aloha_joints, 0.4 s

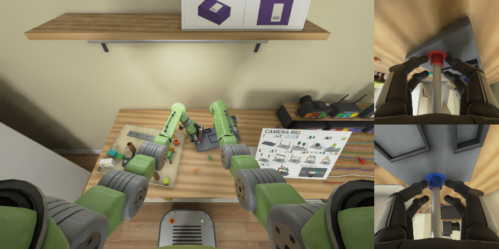R joints -3 40 2 48 109 109 146, 636 -321 891, 2 -59 -81, 100 3 0, 33, tips 19 -25 147, 18 25 147, -18 24 146, -18 -25 147. L joints -15 37 11 38 71 -110 -151, 563 -87 888, -22 -55 -81, 93 -36 0, 32, tips 19 24 147, 18 -24 146, -18 -24 146, -18 24 146. Torso joints 783. Base. Head 0 52. Camera 111 -1 1623, 61 0 -79, 0 -100 0
[-0.267, 0.652, 0.187, 0.665, 1.245, -1.919, -2.643, 0.26, 0.019, 0.024, 0.147, 0.018, -0.024, 0.146, -0.018, -0.024, 0.146, -0.018, 0.024, 0.146, -0.044, 0.691, 0.027, 0.839, 1.902, 1.906, 2.554, 0.26, 0.019, -0.025, 0.147, 0.018, 0.025, 0.147, -0.018, 0.024, 0.146, -0.018, -0.025, 0.147, 0.783, 0.000, 0.000, 0.000, 0.001, 0.909]

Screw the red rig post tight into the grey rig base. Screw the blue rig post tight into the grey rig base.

[-0.294, 0.316, 0.380, 0.978, 1.119, -1.739, -2.253, 0.26, 0.019, 0.025, 0.146, 0.018, -0.024, 0.146, -0.018, -0.025, 0.146, -0.018, 0.025, 0.146, -0.015, 0.401, 0.150, 1.168, 2.054, 1.726, 2.160, 0.26, 0.019, -0.025, 0.147, 0.018, 0.024, 0.147, -0.018, 0.025, 0.146, -0.018, -0.024, 0.146, 0.783, 0.000, 0.000, 0.000, 0.001, 0.909]
